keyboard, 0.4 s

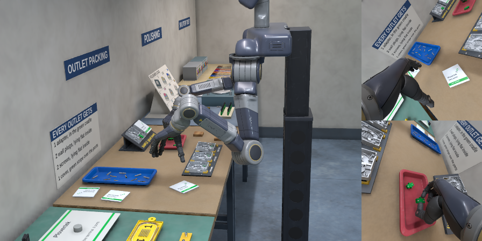R -67 722 2195, -1 100 0, -64 0 -77, 6, tips 18 31 107, 18 61 109, 6 43 67, -10 41 60, -21 40 55. L -64 591 1569, 0 100 0, 75 0 -66, 96, tips 15 12 123, 21 -106 124, 4 -106 125, -13 -107 122, -28 -104 102. Base. Camera 756, -1 28 96, 100 4 0

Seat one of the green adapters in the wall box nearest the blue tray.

R> d23 r13 s60 i1 l1 x3
